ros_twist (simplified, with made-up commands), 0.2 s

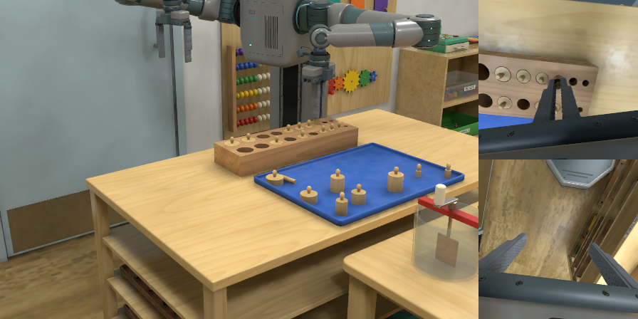R 511 -109 1017, 0 0 -100, 0 100 0, 128. L 369 427 865, 0 0 -100, -100 1 0, 11. Base. Camera 1993 1497 1432, -70 -62 -35, -66 76 -1

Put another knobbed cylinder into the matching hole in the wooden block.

right_twist: {linear: {x: 0.000, y: 0.000, z: 0.000}, angular: {x: 0.00, y: 0.00, z: 0.00}}
right_gripper: {position: 0.128}
left_twist: {linear: {x: 0.000, y: 0.000, z: -0.086}, angular: {x: 0.00, y: 0.00, z: 0.00}}
left_gripper: {position: 0.000}
cmd_vel: {linear: {x: 0.000, y: 0.000}, angular: {z: 0.00}}
